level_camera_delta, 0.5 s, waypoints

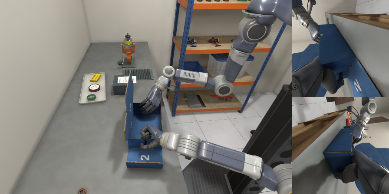R -4 585 635, -68 73 -7, 3 -7 -100, 6, tips 14 32 125, 22 53 124, 4 53 124, -12 52 122, -28 53 109. L -21 587 433, -82 58 -4, 6 1 -100, 0, tips 15 -34 107, 20 -48 107, 7 -46 61, -10 -42 56, -22 -42 51. Base. Camera 616, 1 61 79, 100 -1 0

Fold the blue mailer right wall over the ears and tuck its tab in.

R498522501500500499494t503526491i498492497m501496498r500496498l501499500 L499510503500501502500t504486492i502510492m500501502r500500500l500500500 B500500500
